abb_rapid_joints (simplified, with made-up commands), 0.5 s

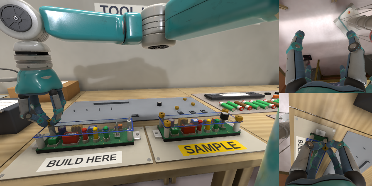R joints 82 35 -71 88 86 -89 134, 485 -96 908, 0 0 -100, 42 -91 0, 10, tips 0 -12 122, 12 0 121, 0 12 122, -12 0 122. L joints 87 103 -51 119 -59 108 -46, 312 399 1148, 0 0 -100, 0 -100 0, 126, tips 0 73 123, 73 0 123, 0 -73 123, -73 0 123. Torso joints 420. Base. Head -46 17. Camera 142 -67 1058, 67 -69 -29, -72 -70 0
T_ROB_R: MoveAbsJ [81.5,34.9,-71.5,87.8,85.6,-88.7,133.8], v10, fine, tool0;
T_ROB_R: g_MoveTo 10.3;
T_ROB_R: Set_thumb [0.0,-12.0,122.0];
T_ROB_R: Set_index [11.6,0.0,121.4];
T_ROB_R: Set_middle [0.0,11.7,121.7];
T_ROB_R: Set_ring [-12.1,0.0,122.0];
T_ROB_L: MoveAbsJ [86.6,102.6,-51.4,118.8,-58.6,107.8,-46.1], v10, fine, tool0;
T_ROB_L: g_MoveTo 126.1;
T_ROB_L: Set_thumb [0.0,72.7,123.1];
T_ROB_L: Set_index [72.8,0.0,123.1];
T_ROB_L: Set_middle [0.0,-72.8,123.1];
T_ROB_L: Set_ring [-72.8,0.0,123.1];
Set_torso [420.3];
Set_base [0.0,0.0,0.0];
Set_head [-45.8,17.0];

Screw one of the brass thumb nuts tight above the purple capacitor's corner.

T_ROB_R: MoveAbsJ [81.9,35.5,-71.7,88.3,85.9,-88.1,151.7], v10, fine, tool0;
T_ROB_R: g_MoveTo 18.2;
T_ROB_R: Set_thumb [0.0,-15.4,121.3];
T_ROB_R: Set_index [15.0,0.0,121.4];
T_ROB_R: Set_middle [0.0,15.5,121.6];
T_ROB_R: Set_ring [-15.5,0.0,122.2];
T_ROB_L: MoveAbsJ [86.8,102.5,-51.3,118.7,-58.5,108.0,-46.0], v10, fine, tool0;
Set_torso [419.3];
